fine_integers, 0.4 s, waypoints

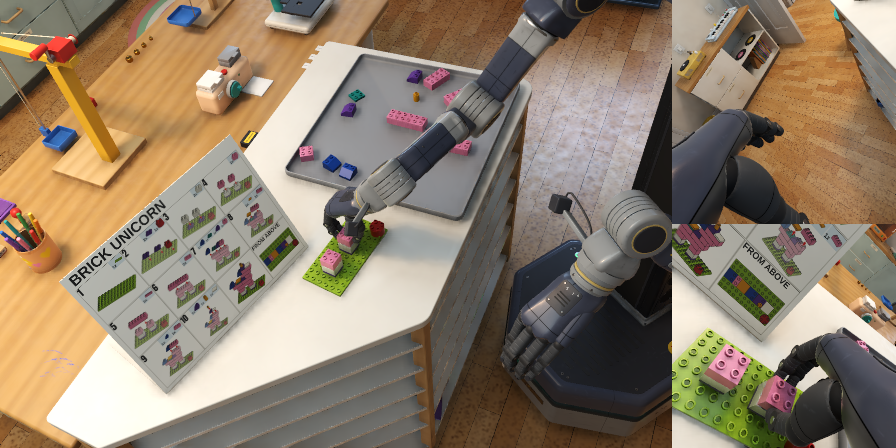R 599 -238 51, 0 -1 -100, 46 -89 1, 26, tips 15 27 124, 24 68 125, 6 68 125, -10 42 56, -22 42 51. L 516 232 235, 0 0 -100, -100 0 0, 96, tips 15 12 123, 21 -106 124, 4 -106 125, -13 -107 122, -28 -104 102. Base. Camera 909 553 1139, -22 -59 -78, -86 49 -14
59915,-23834,5134,30467,7385,6,2626,1506,2710,12406,2366,6838,12501,586,6834,12498,-1038,4246,5611,-2193,4209,5098,51615,23167,23526,22207,-22201,-10,9600,1505,1199,12309,2110,-10566,12423,400,-10620,12530,-1254,-10690,12154,-2814,-10437,10222,0,0,0

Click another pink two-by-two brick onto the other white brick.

59915,-23834,4534,30441,7512,3,1163,1904,5561,11305,2166,5440,12101,586,5434,11898,-1012,4233,5623,-2141,4167,5129,51632,23113,23542,22212,-22206,-7,9600,1505,1199,12309,2110,-10566,12423,400,-10620,12530,-1254,-10690,12154,-2814,-10437,10222,0,3,3
